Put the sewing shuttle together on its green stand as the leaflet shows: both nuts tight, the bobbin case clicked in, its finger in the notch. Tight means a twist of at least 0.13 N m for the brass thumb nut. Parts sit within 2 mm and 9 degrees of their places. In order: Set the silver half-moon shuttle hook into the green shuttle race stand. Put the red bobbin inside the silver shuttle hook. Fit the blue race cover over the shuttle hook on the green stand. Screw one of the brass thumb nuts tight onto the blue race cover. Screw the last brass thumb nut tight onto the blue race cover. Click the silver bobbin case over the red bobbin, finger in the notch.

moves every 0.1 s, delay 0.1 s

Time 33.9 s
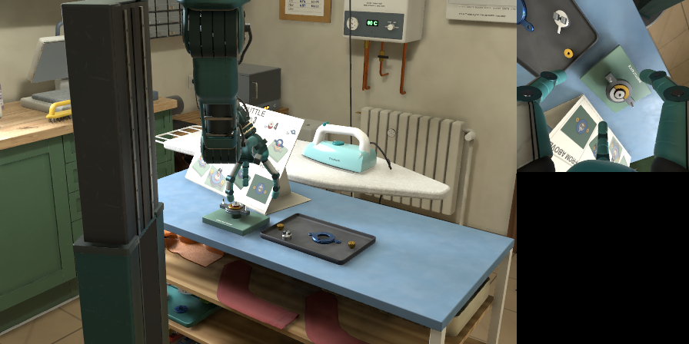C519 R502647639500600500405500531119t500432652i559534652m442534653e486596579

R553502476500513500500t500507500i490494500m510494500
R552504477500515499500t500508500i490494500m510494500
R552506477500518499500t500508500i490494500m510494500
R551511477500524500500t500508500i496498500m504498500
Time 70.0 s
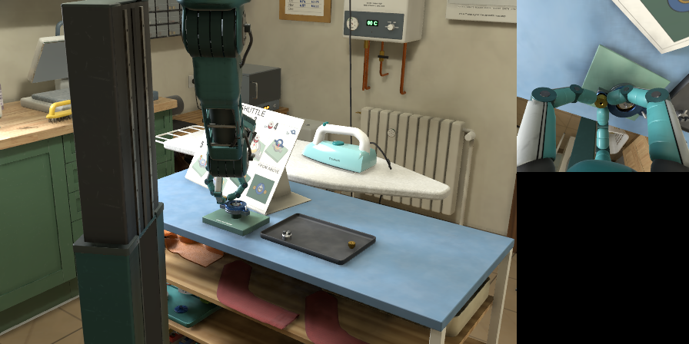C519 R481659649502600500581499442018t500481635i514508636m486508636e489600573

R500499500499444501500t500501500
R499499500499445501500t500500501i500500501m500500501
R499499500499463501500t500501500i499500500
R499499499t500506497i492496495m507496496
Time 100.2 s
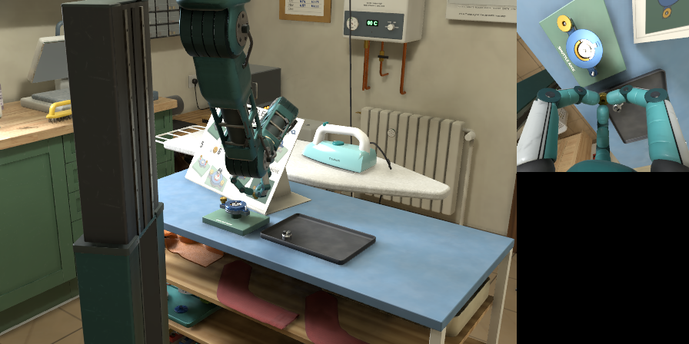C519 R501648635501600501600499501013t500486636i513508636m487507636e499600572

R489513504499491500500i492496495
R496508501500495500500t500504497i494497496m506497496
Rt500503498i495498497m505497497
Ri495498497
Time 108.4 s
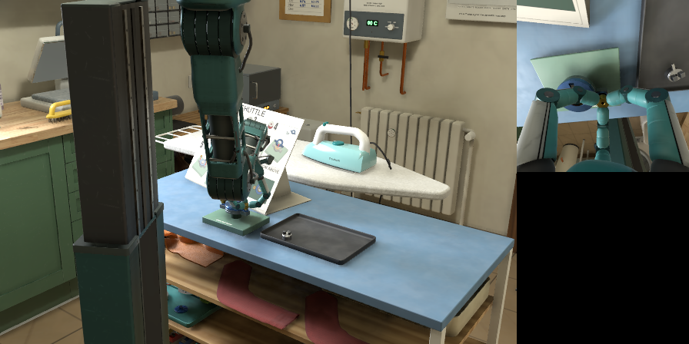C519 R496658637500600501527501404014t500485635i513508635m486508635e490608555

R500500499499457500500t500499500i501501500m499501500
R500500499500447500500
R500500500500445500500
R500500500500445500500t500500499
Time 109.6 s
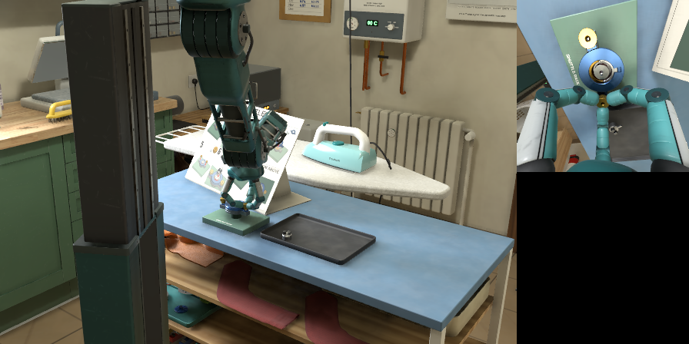C519 R497658637500600500599500512014t500485635i513508634m487508635e498597577

R500500500500555500500t500508495i488493492m513493491
R500500500500555500500t500509494i487492490m514492489
R500500499500555500500t500510493i486492489m515491488
R500500499500555500500
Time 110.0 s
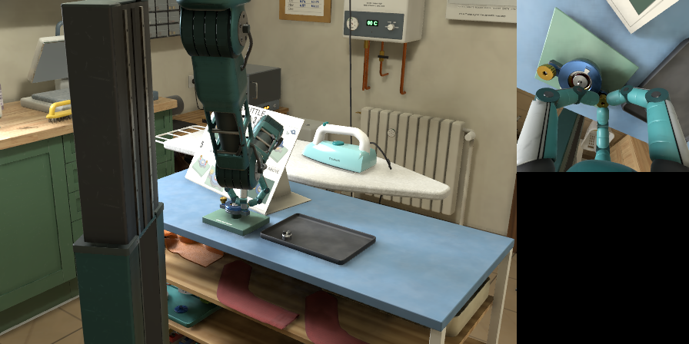C519 R497658637500600499576500435014t500485635i513508634m487508635e495605564

R500500500500552500500
R499499500501533500500
R499499500501513500500
Rt500509494i487493490m514492489
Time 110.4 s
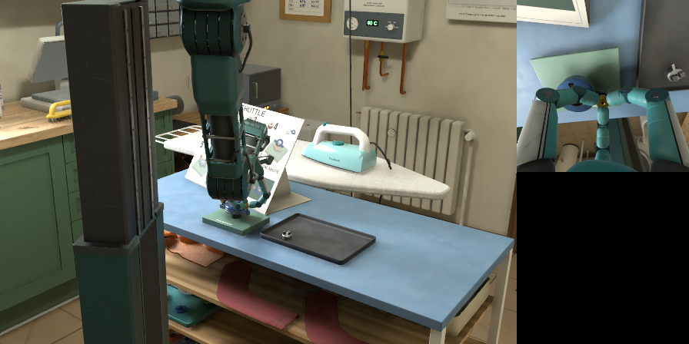C519 R497658637500600500525500403014t500485635i513508634m487508635e490608556

Rt500506496i491495494m510494493
Rm510494492
hold
R500500500500499500500t500503498i494497497m506497496
R500500500500498500500t500501500i499500500m501500500
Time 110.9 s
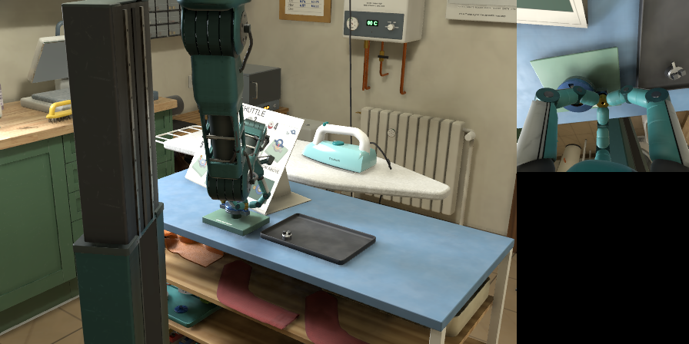C519 R496658637500600500524500403014t500485635i513508635m487508635e490608555

R500500500500488500500t500499500i501500500m499500500
R500500499500468500500t500498500i501501500m499501500
R500501499500452500500
R500500500500446500500
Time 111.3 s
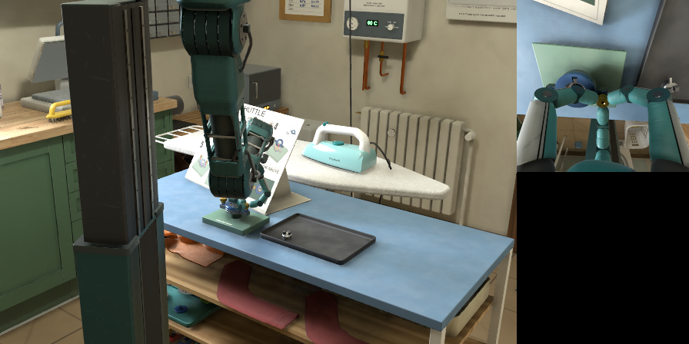C519 R496658637500600500555500416017t500483635i515509635m486508636e491608557

R501500501500445500500i500500499
R501500501500444500500
R500500501500445500500
R500499500499446500500
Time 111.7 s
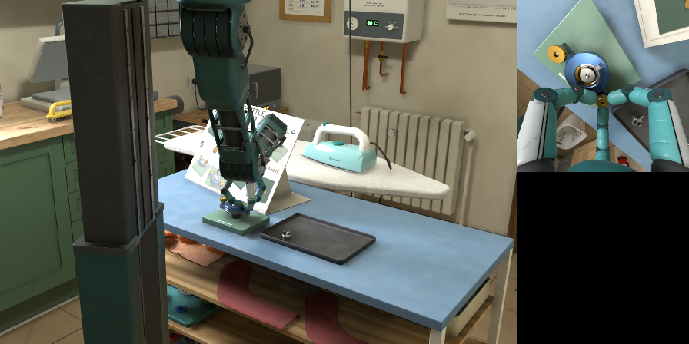C519 R497659637500600501600500494018t500482635i515509635m485508636e497600572

R500499500499456500500t500503501i498499502m502499501
R499499500500479501500t500499501
R500500500500506500500t500499501i500500501m500500501
R501500500500532500500t500503498i497498497m505497496
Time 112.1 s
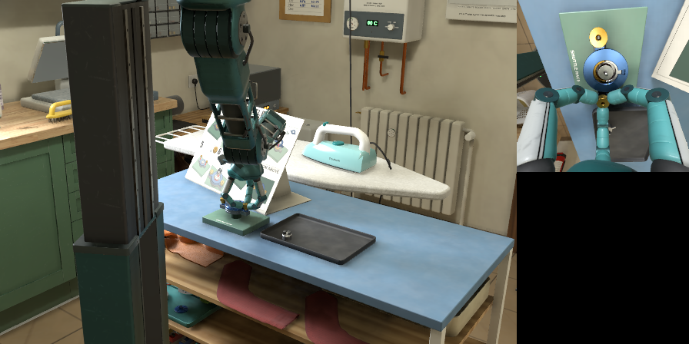C519 R496658637500600500595500531017t500483636i514508636m486508637e498595579

R500500499500549500500t500508495i491495492m511494491
R499500499500555500500t500512492i486492488m516491486
R499500500500555500500t500512492i486492489m515491487
R499499500500555500500m515491488
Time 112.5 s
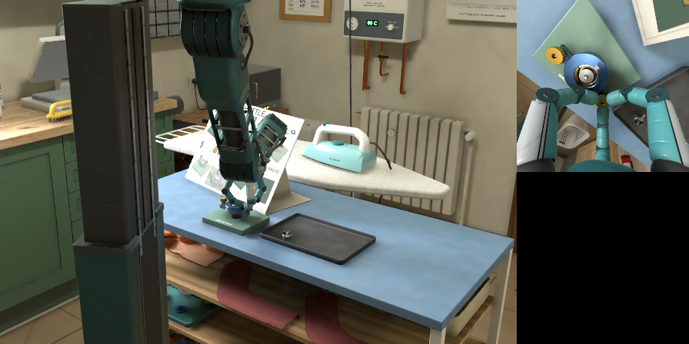C519 R497658637500600499588500452014t500484635i513508634m487507635e495604565

R500499500501554500500
R500499500501555500500
R500499500501544499500t500506496i492495495m509495494
R500499501501521500500t500501500i499499500m501499500
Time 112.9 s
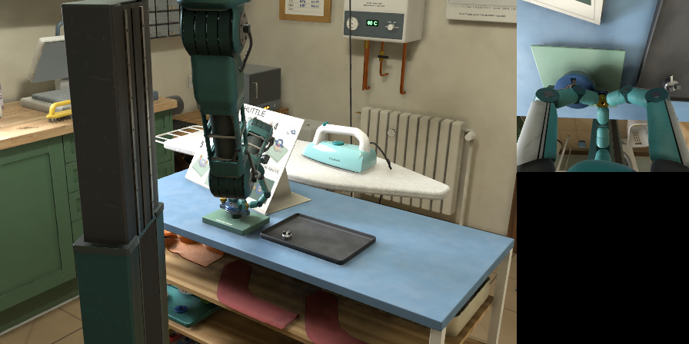C519 R497658637500600500536500407014t500484635i513508635m487507635e491608557

R500500501500494500500t500499500i501500500m499500500
R500500500499468500500t500498500i501501500m499501500
R500500500499451500500
R500500500500445500500
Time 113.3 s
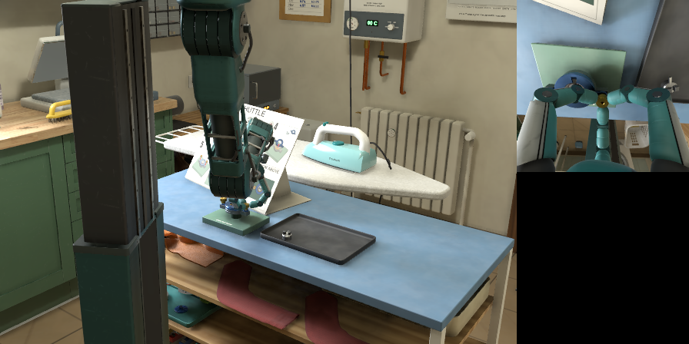C519 R497658637500600500554499416017t500482636i515508635m486508636e491607557

R500500500500445500500i500500499m500500499
R500500500500445501500i500500499
R500499501500445501500
R500499501500445500500
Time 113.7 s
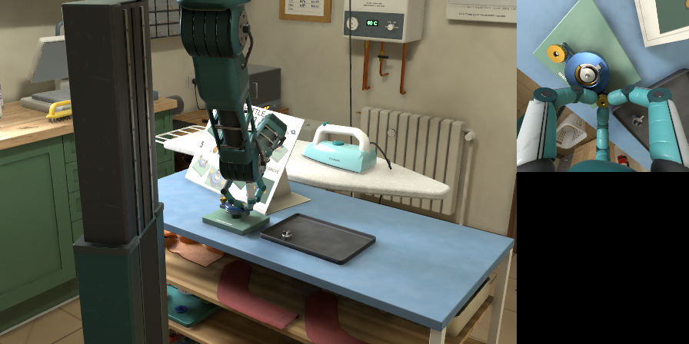C519 R497658637500600500599500484018t500482636i515509635m486508635e496602569

R499500500500456500500t500501501i502501502m500500501
R499500500t500504498i496498498m505497497
R500500500500506500500t500509495i489494493m512493492
R500500500500532500500t500510493i486492490m514492489
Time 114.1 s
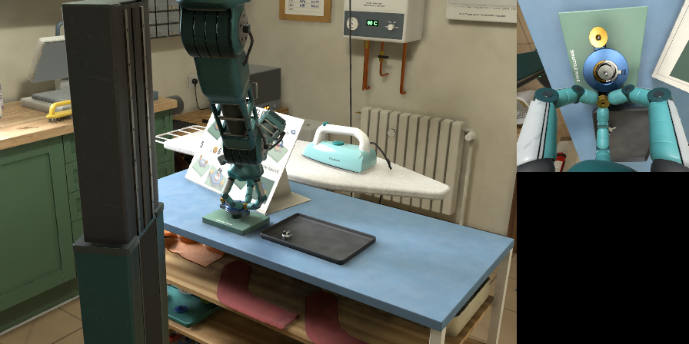C519 R496658637500600500595500531016t500484635i514508635m486508635e498596579

R500499500500549500500t500507496i491495494m511494492
R500499500500555500500i490495494m512493492
R500499500500555500500t500508494i489494492m513492490
R500500499500555500500t500510493i487493490m515491488
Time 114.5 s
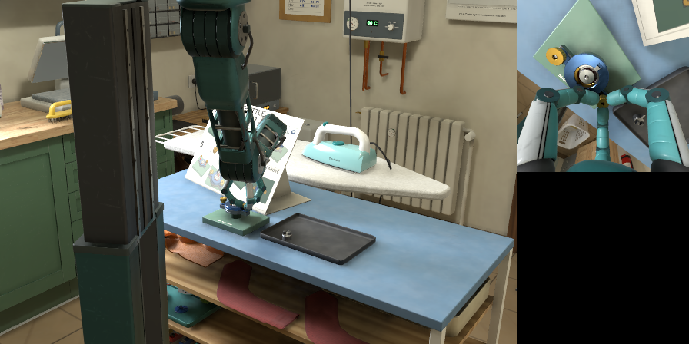C519 R497658637500600499588499452014t500485635i513508634m487508635e495604565

R500500499501555500500i486492490m516491487
R500500499501555500500
R500499500501544500500t500506496i492496494m509495493
R500499500500521500500t500501500i499499500m501499500
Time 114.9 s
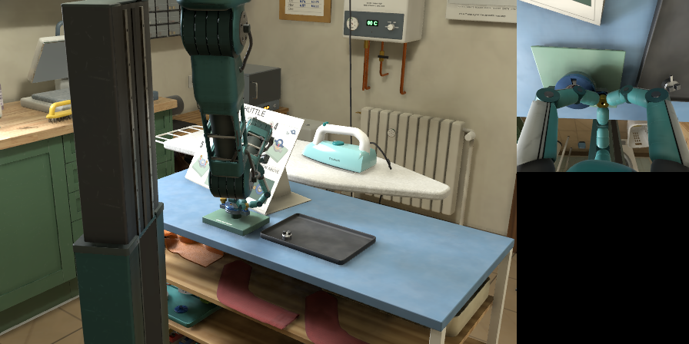C519 R497658637500600500535500406014t500485635i513508635m487508635e491608557

R500500500500494500500t500499500i501500500m499500500
R500500499500467500500t500498500i501501500m499501500
R500501499500451500500
R500500500500446500500
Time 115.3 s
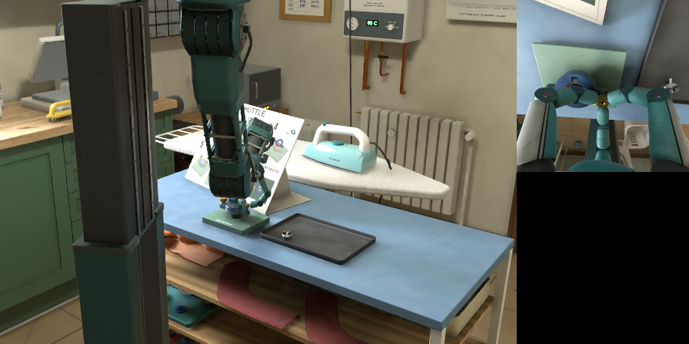C519 R497658637500600500555500416017t500483636i515508635m485508636e491607557

R500500500500445500500
R500500501500445500500i500500499
R500499501500446500500
R500499500499445500500
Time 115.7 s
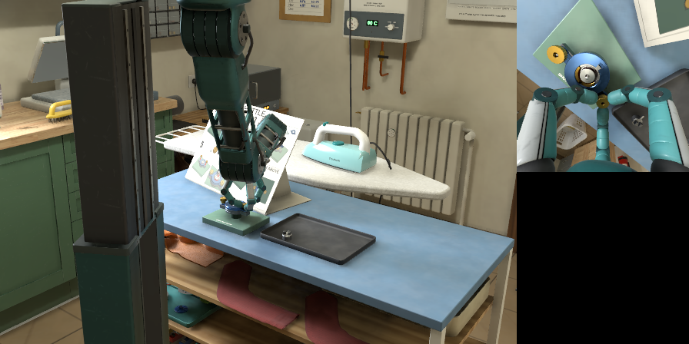C519 R497659637501600501599500484018t500483635i515509635m485509636e496602568

R500499500499455501500t500501501i502501502m499500501
R500499500500478501500t500504499i496498499m505497497
R500500500500506500500t500509495i489494494m512493492
R500500500500533499500t500509494i488493492m513492491
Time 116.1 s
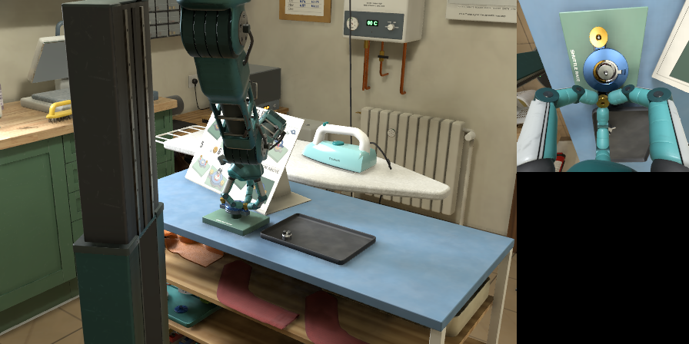C519 R496658637500600500595500532015t500484636i514508635m486508635e498595579

R500500500500549500500
R500500500500555500500
R500500499500555500500t500509494i489494492m513492490
R500500499500555500500t500510493i487493490m515491488
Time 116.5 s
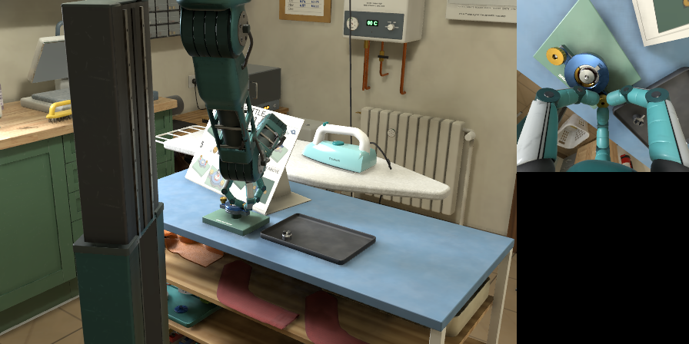C519 R497658637500600499592499461014t500485635i513508634m487508635e496602569

R500500499500555500500i486492489
R500500499501555500500
R500500500501544500500
R499499500501523500500
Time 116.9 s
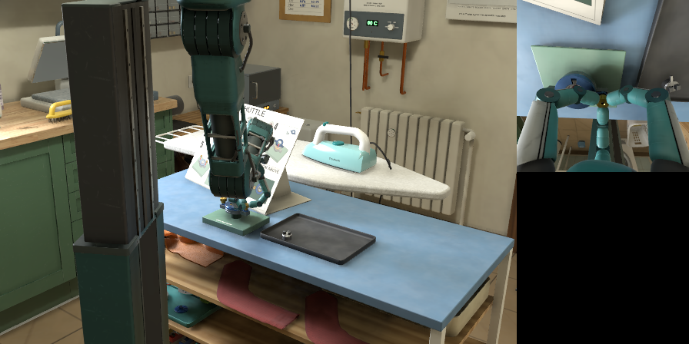C519 R497658637499600500536500407014t500485635i513508634m487508635e491607557

hold
hold
R500499500500498499500t500508494i489494492m513492490
R500500500500494499500t500503498i495497497m505497497
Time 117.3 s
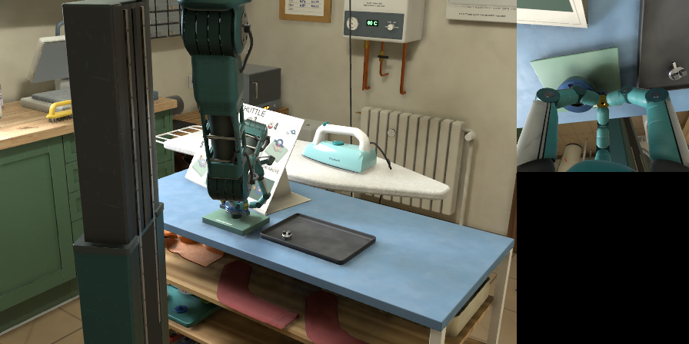C519 R497658637499600500524500403014t500485635i513508635m487508635e490608555

R500500500500476500500t500499500i501500500m500500501
R500500499499456500500m499501500
R500500500500447500500t500498500i501501500m498501500
R501500500500445500500
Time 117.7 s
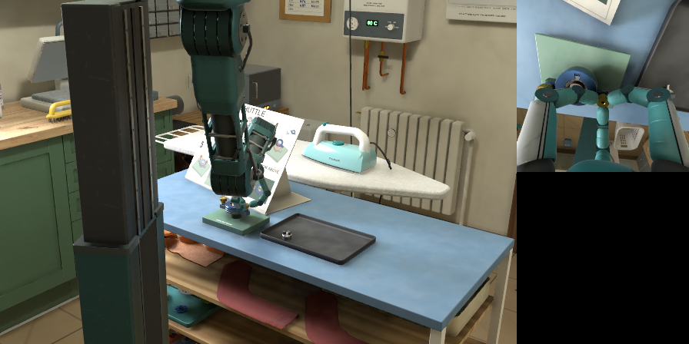C519 R496658637500600500565499424017t500483636i515509635m486508636e492607559

R501500500500445500500
R500500500500445500500
R500500500500445500500
R500499500500450501500t500502501i499499502m502499501
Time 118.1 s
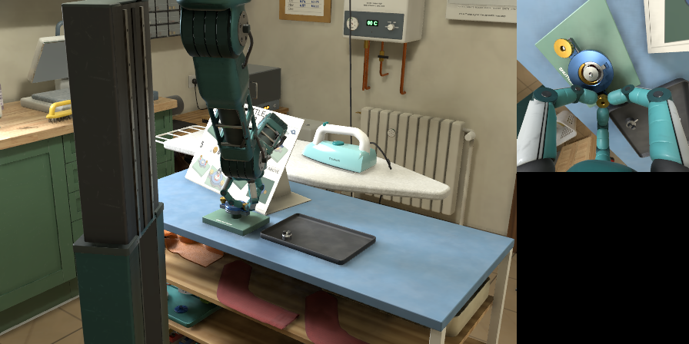C519 R497659637501600500600499497018t500482636i515509635m485509636e497601571

R499499501499470501500t500502499i498499499m503498498
R499500500499494500500t500507496i491495494m510495494
R500500500500522499500t500511493i486492489m514492489
R500499500500544500500t500507495i490494493m511494492
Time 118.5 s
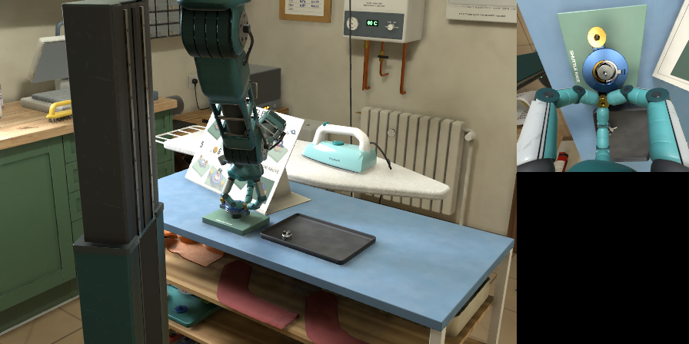C519 R496659637500600500598500520013t500485635i513508635m487508635e498597577

R500499500500554500500t500507496
R500499500500555500500t500508494i488493491m513493490
R500499499501555500500t500510494i487492490m514492489
R500499499501555500500t500510493i486492489m515491488
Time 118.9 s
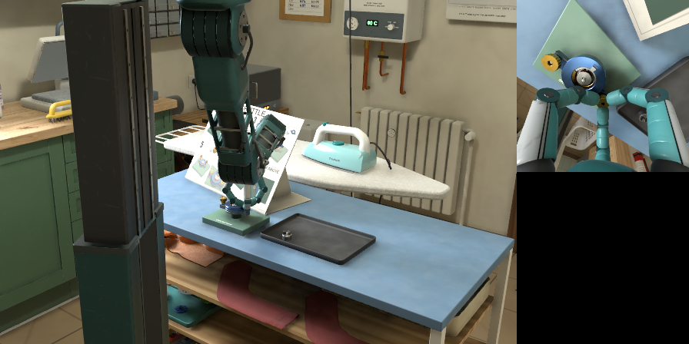C519 R496659637500600499587500451013t500485635i513508635m487508635e496603567

R500499499500555500500
R500499499500551500500t500508495i489494492m512493491
R500499500501531499500t500503498i496498497m504498497
R500499500501506499500t500499500i501500500m499500500
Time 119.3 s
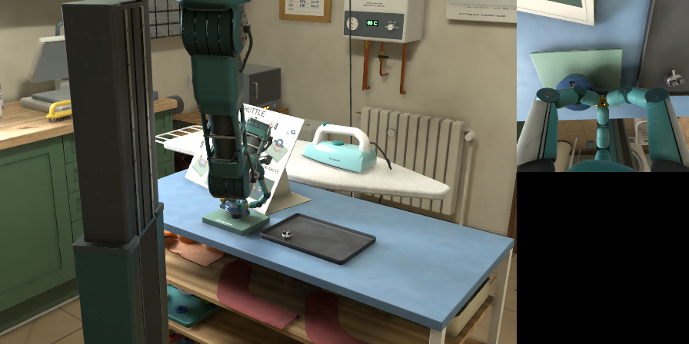C519 R496658637499600500527500404013t500485635i513508635m487508635e490608556

R500500499500478499500t500498500m499501500
R500500499500456500500i501501500m499501500
R500500500500447500500
R500500500500445500500
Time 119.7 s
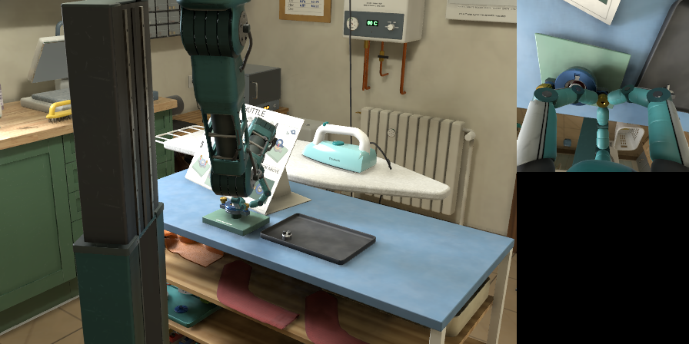C519 R496658637500600500572500430018t500483635i515509635m485508636e493606561

R501500500500444500500
R501500501500445500500i500500499
R500500501500445500500
R500499500500450500500t500499501i499499501m502499501
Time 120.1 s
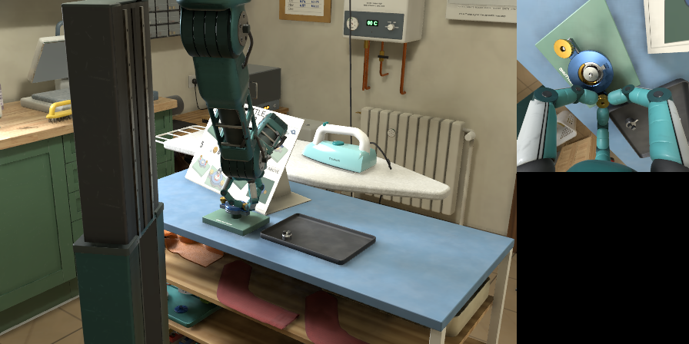C519 R497659637500600501600500497018t500483635i515509635m485509636e497601571

R500499500499470501500t500501500i498499500m503498499
R500499500499494500500t500507497i492495495m509495494
R500500500500522500500t500512493i486492489m515492488
R500500500500544500500t500508495i490494492m511494491
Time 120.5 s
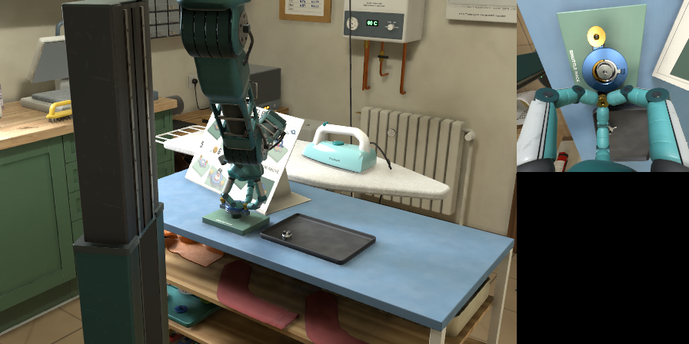C519 R497658637500600500596500527014t500485635i513508634m487508635e498595579

R500500500500554500500
R500500500500555500500t500509494i489494492m513493490
R500500500500555500500t500510493i487493490m514492488
R500500500500555500500i486492490m515491488
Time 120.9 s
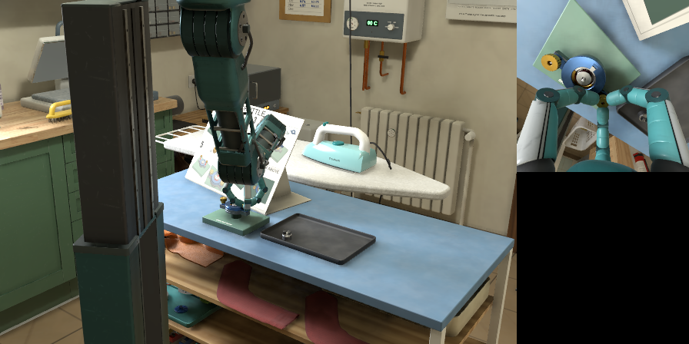C519 R497658637500600499587500450013t500485635i513508634m487508635e496603567

R500500499501555500500
R500500500501551500500t500508495i489494493m512493491
R499500500500531500500t500503498i496498497m504498497
R499500500500506500500t500499500i501500500m499500500
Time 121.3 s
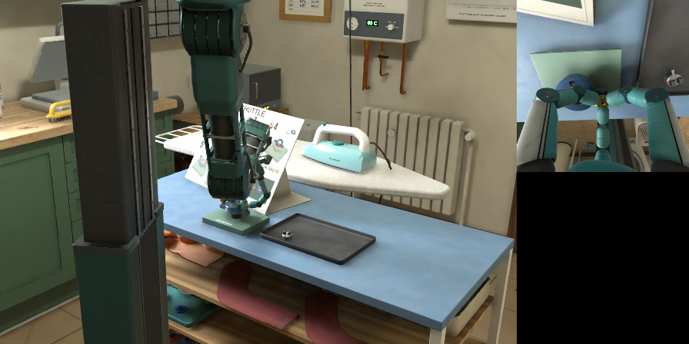C519 R496658637500600500526500404013t500485635i513508635m487508636e490608556

R500500500500477500500t500498500m499501500
R500500500500456500500i501501500m499501500
R500500500500447500500
R500500500500445500500i500500499
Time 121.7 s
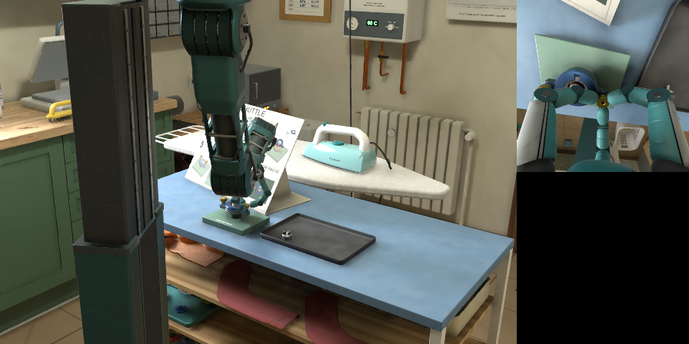C519 R496658637500600500564500423017t500483635i515509635m485508636e492607558

R500500500500444500500
R500500500500445501500
R500500501499445501500
R500499500500449500500t500502501i502501502m502499501
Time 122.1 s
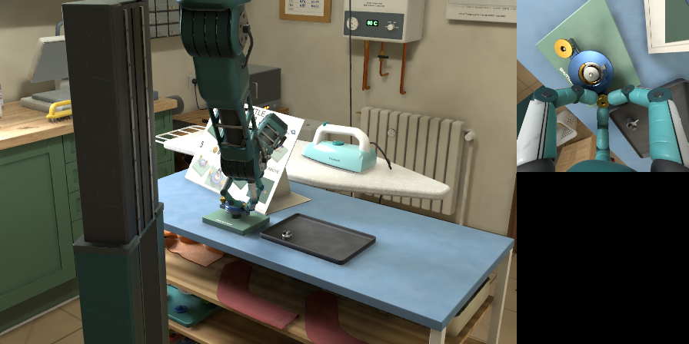C519 R497659637500600500600500496017t500483635i515509634m485508636e497601570

R499499500500469500500t500502500i499499500m503498499
R500499500500494500500t500506496i492495495m509495493
R501500500500523500500t500510493i486492490m514492488
R500500500500545500500t500507496i491495494m511494492
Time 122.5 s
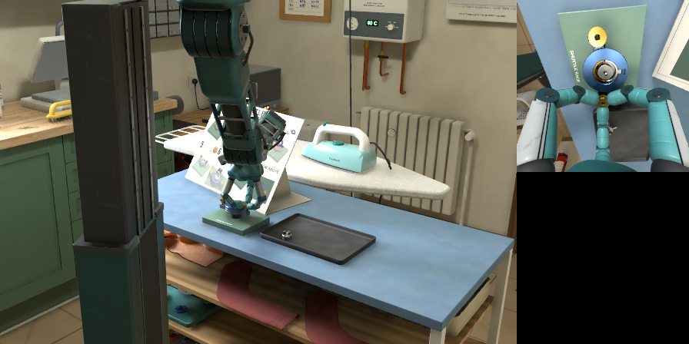C519 R496659637500600500598500519014t500485634i513508634m487508635e498597576

R500500500500554500500t500507496i491495494m511493492
R500500500500555500500t500508495i489494492m513493490
R500500500500555500500t500509494i487493491m514492489
R500500500500554500500t500510493i487492490m515491488
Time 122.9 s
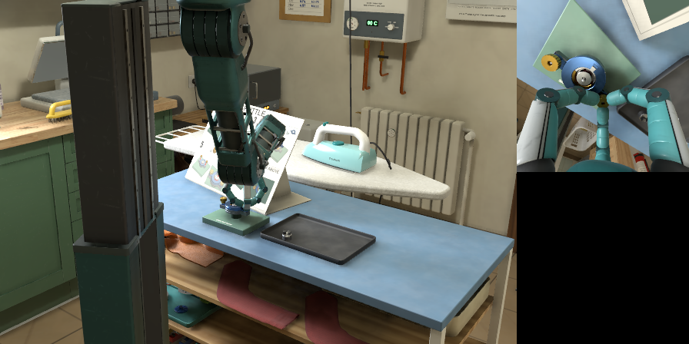C519 R496659637500600500587500450013t500485635i513508634m487508635e496603566

R500500499500554500500
R500500500501551500500
R500499500501532500500
hold
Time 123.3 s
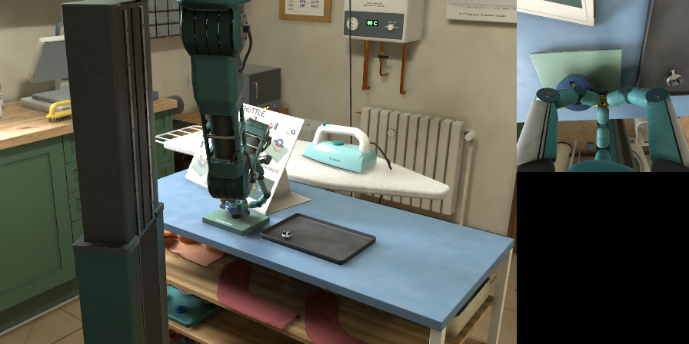C519 R496659637500600500528500404013t500485635i513508634m487508635e491608556

Rt500508494i488493491m513492489
R500500500500500500500t500506496i491495494m510494492
hold
Rt500505497i493496495m508495494
R500500500500499500500t500502499i498499499m503498498
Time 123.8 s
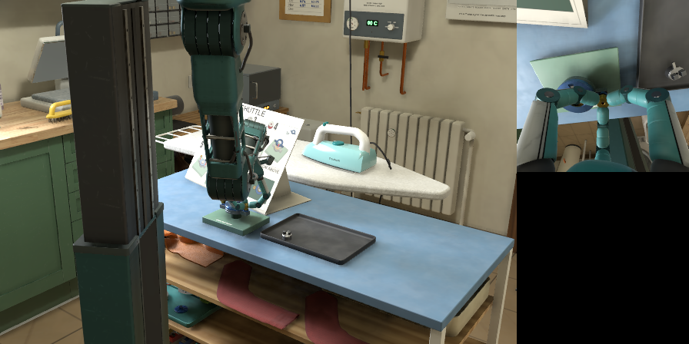C519 R496658637500600500524500403013t500485635i513508634m487508636e490608555

R500500500500494500500t500499500i501500500m499500500
R500500499500476500500
R500500499499456500500t500498500i501501500m499501500
R501500500499447501500
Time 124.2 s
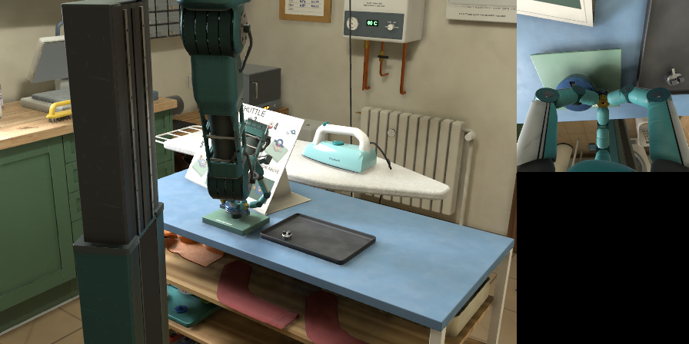C519 R496658637501600500540500408016t500484635i515508635m486508636e491608556

R501500500500445501500
R500500500500445500500
R500500501500445500500t500501499i499499499
R500499501500445501500
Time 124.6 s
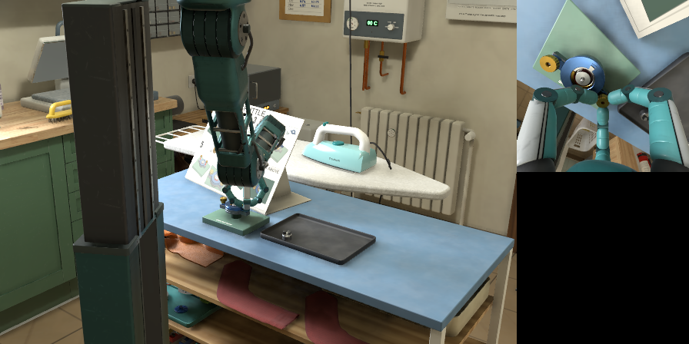C519 R497659637501600500594499466018t500482635i515509635m485509636e496603567

R500499500500450501500t500502501i499500502m502499501
R500499500500469500500t500499501i498499502
R500500500500494500500t500503499i496498498m506497496
R500500500500523500500t500508495i490494492m511493491
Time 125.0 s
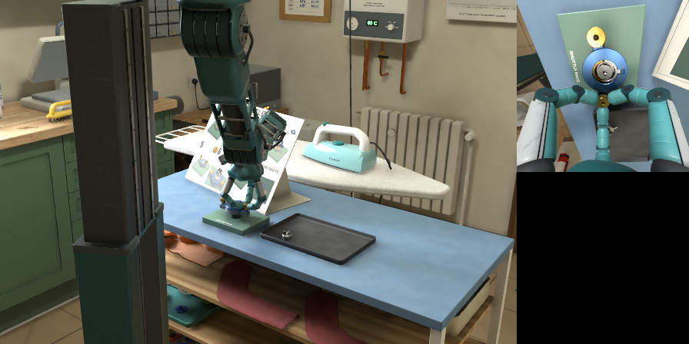C519 R496658637500600500594500533017t500483636i515508636m486508637e498595579

R500500499500545500500m511493491
R500500500500554500500t500507495i490495493m511493491
R500500500500555500500t500508495i489494492m513493490
R500500500500555500500t500510493i487493490m514492488
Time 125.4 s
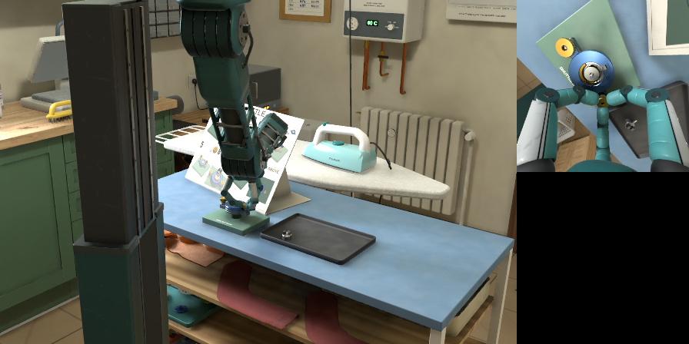C519 R497659637500600500598500479014t500485635i513508635m487508636e497601570

R500500500500555500500i487492489m515491487
R500500500500554500500
R500499500501550500500t500508495i490494492m512493491
R500499500501531500500t500503499i496498498m504498498
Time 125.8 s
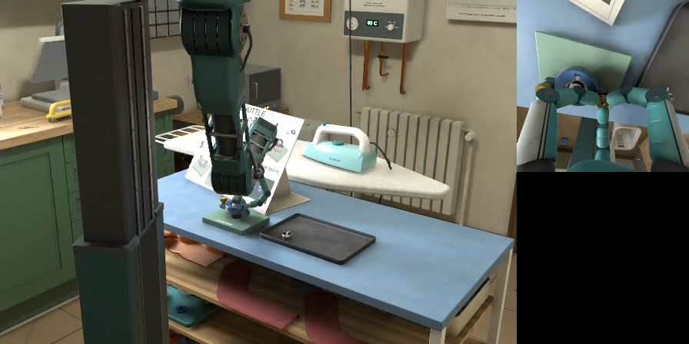C519 R497659637500600499551499414013t500485635i513508635m487508636e492607558

R500499500500506500500t500499500i501500500m499500500
R500500500500478500500t500498500
R500501499500456500500i501501500m499501500
R500500500500446500500
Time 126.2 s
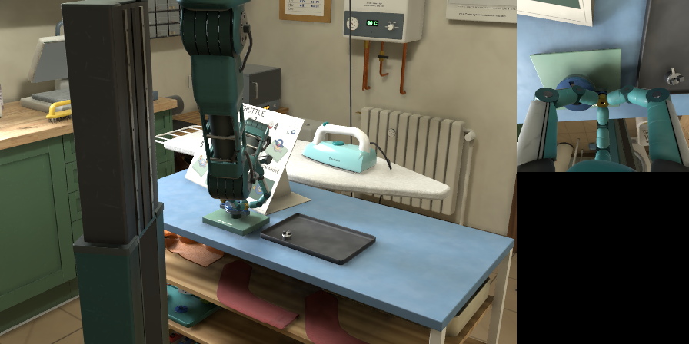C519 R497659637500600500539500408016t500483635i514508635m486508636e491608557

R500500500500445500500
R500500500500445500500
R500500500500445500500
R500499501499446501500i500500499
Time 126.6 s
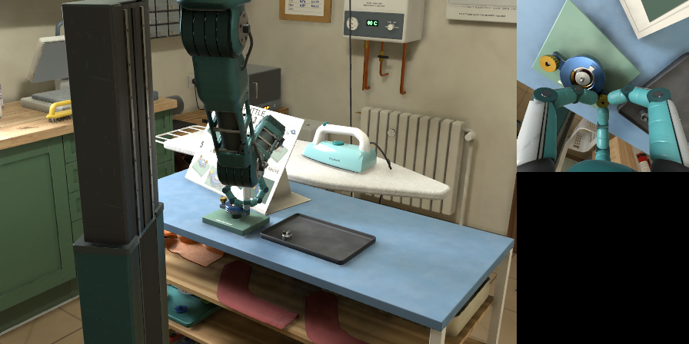C519 R497659637501600500594499466018t500482635i515509635m485509636e496603567

R500499501499449501500t500500501i499499501m502499500
R499499500500469500500t500502500i497499499m504498498
R499500500500494500500t500507496i491495495m510494493
R500500499500523500500t500511493i487492490m515492488
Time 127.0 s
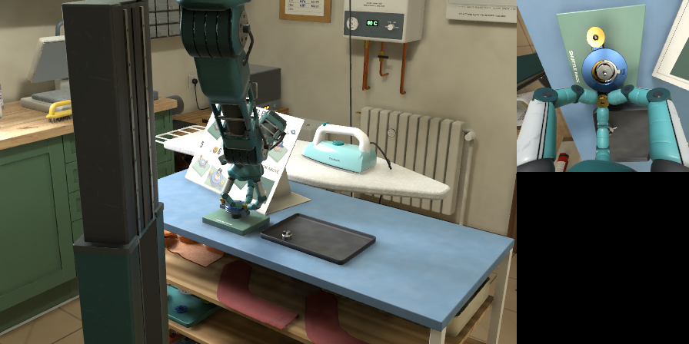C519 R496659637500600500594500533017t500483636i514508635m486508636e498595579

R500500500500545500500t500507495i490494493m511493491
R500499500500554500500t500507496m512493491
R500499499500555500500t500508495i488493491m513492489
R500500499500555500500t500510494i487492490m515491488
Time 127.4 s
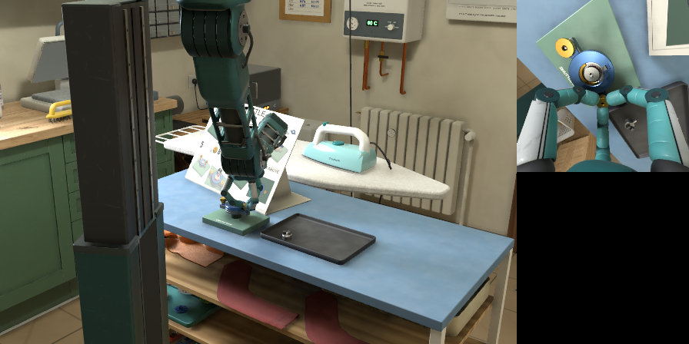C519 R497659637500600500595500469013t500485635i513508635m487508636e496603566

R500500500500555500500t500510493i486492488m516491487
R500500499501555500500i486492489
R500499500501551500500t500508495i489494492m512493491
R499499500500531500500t500503498i496498497m504497497
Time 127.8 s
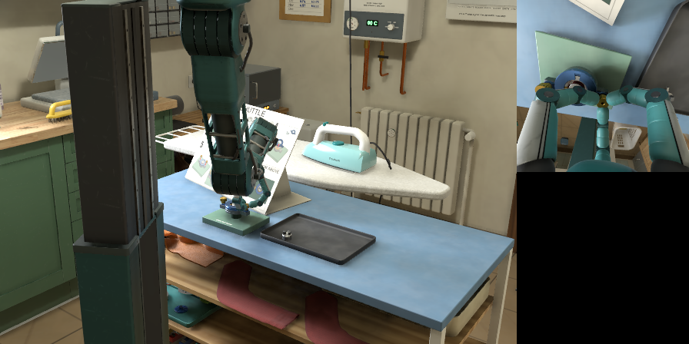C519 R497659637500600500551500414013t500485635i513508635m487508636e492607558

R499499500500506500500t500499500i501500500m499500500
R500500500500477500500t500498500
R500500499500456499500i501501500m499501500
R500500500500447500500
